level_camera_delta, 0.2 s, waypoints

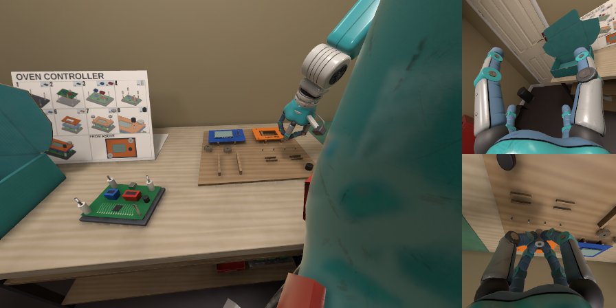R 186 245 448, -7 94 33, -86 -22 47, 9, tips 0 -12 123, 13 0 123, 0 10 123, -10 0 123. L -453 -25 -266, -60 7 80, 78 -17 60, 126, tips 0 73 123, 73 0 123, 0 -73 123, -73 0 123. Base. Head -55 36. Camera 343, 0 59 81, 100 0 0

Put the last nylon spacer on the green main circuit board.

R456490473499485497491t500507496i487500493m500490494r511500494 L500500500 B500500500
